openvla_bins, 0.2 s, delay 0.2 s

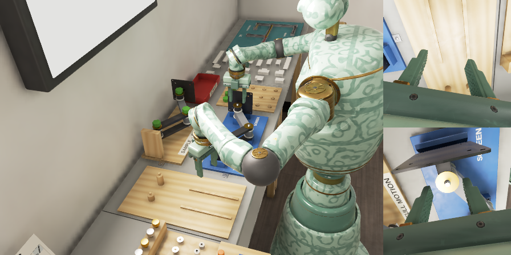R 203 -125 1643, 9 80 59, 94 13 -32, 48. L 52 135 1247, 9 80 60, -70 48 -54, 60. Base. Camera 1018, -8 -80 -59

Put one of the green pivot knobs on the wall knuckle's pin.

122 106 144 127 118 121 111 128 128 128 128 128 128 138 128 128 128
